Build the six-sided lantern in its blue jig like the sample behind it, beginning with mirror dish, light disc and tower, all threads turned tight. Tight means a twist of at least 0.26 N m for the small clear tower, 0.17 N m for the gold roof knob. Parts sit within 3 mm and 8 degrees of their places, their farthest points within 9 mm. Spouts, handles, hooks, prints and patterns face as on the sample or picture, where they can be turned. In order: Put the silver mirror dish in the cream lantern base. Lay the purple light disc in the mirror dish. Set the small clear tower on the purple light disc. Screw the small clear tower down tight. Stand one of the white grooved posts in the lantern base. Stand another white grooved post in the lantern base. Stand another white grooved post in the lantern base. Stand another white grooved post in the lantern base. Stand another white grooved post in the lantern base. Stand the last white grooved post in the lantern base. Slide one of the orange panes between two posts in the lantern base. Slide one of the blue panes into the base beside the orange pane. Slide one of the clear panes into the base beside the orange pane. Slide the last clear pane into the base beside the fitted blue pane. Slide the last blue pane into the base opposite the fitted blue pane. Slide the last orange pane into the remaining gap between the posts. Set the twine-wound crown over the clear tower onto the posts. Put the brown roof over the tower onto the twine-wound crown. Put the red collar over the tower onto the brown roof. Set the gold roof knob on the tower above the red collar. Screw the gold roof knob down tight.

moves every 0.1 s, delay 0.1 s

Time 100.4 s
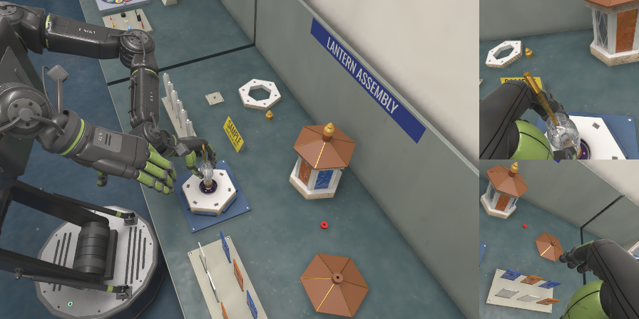C553 R456634339500600500599500511096t515488623i521606624m504606625r487607622l472604602e374585284 L477711398528594478438500421028t515475624i524431626m506431625r490459557l478459552e430656462

L500499502499531500500t502477493i498515496m500512496r500498499
L500499502499537500500t503474491m500513495e494488539
L500499501500534500500t503473491i498516496m499514495
L500498501500527500500i497516495
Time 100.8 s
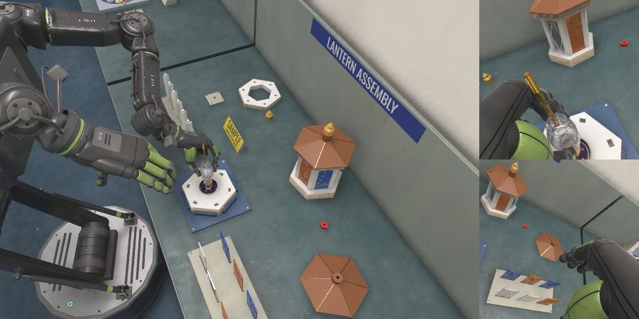C553 R456634339500600500599500511096t515488623i521606624m504606625r487607622l472604602e374585284 L477711398514593467409499458028t515475624i524432626m506431625r490457556l478458551e429651475

L499498500499515500500
L499499500499505500500i498516495
hold
hold
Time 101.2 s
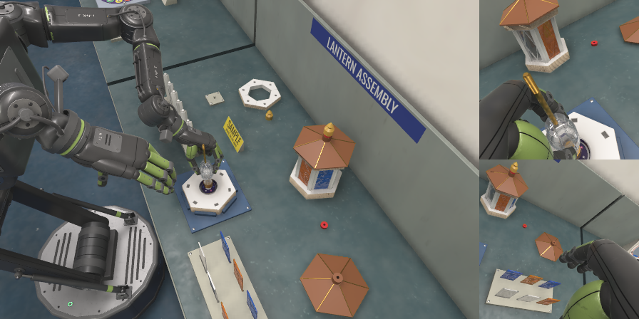C553 R456634339500600500599500511096t515488623i521606624m504606625r487607622l472604602e374585284 L477711398508593465403500477028t515475624i524432626m505432625r490457556l478458551e427649482

L499499500499510500500
L500499500499522500500e497490512
L500500500500532501500t503474491m501513495
L500500500500537501500
